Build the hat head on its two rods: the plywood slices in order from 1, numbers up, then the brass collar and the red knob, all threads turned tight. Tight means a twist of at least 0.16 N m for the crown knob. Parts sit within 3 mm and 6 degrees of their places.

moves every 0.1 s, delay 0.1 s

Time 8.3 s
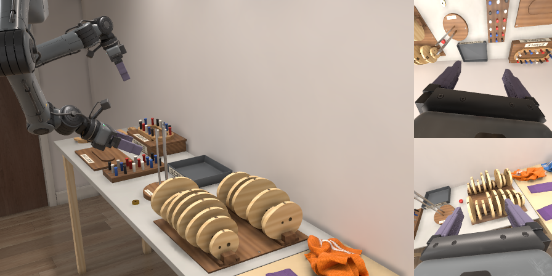C518 R443625627579550535540500409094e391541548 L415599768534594508476500597094e319575732

B499488527
B499492519
B499495511
B500498505
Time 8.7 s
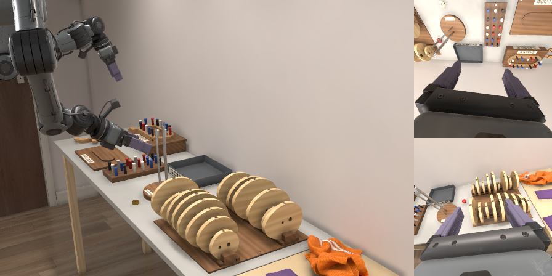C518 R448625629576550542548500412094e402541546 L408599767533594511468500595094e315575724

hold
hold
hold
hold
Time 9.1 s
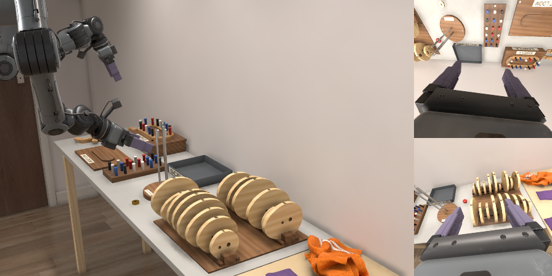C518 R448625630575550542549500413094e404541546 L407599768532594511467500594094e315575723

hold
hold
R500503500e500503500 L500503500e500503500
R500509500e500509500 L500509500e500509500
R500514500e500515500 L500515500e500515500
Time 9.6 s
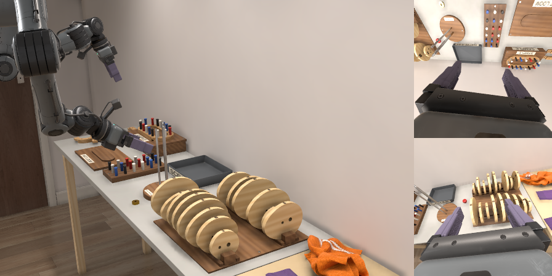C518 R448626630575550542549500413094e403541546 L407600768532594511467500594094e315576723

R500519500e500519500 L500519500e500519500
R500524500e500522501 L500524500e500520496
R500525500e499523502 L500525500e501520494
R500522500e499521501 L500522500e501520497
